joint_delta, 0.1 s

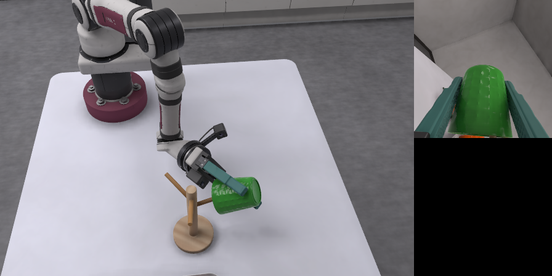R joints -31 67 119 120 141 -119, 438 284 150, 79 57 22, 10 -47 88, 60. Camera 805 169 749, -65 7 -76, 10 99 0

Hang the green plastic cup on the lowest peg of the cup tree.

R529523498437542461494
